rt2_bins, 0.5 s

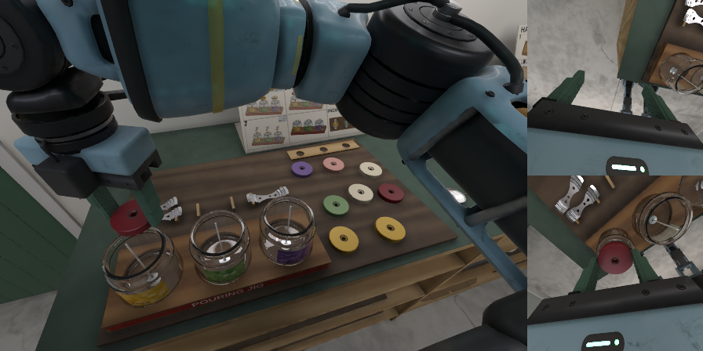R 437 95 169, 0 0 -100, -42 -91 0, 55. L 405 302 192, 0 1 -100, -1 -100 -1, 98. Base. Head -16 42. Camera 212 -23 404, 71 -20 -68, -28 -96 0

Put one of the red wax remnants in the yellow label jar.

0 109 138 120 128 129 128 157 128 128 128 128 128 128 27 128 128 128 128 128
